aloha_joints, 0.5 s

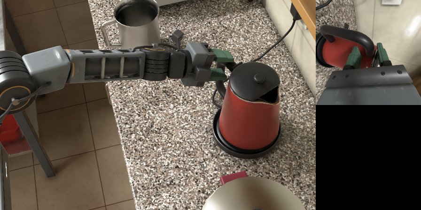R joints -15 48 72 -118 14 23, 781 153 200, 92 3 -38, 37 20 91, 43. Torso joints 539. Camera 509 -594 1121, 8 59 -80, 97 -23 -8
[-0.263, 0.836, 1.251, -2.054, 0.240, 0.401, 0.46, 0.539]

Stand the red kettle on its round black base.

[-0.303, 0.505, 1.656, -2.187, 0.304, 0.561, 0.87, 0.539]
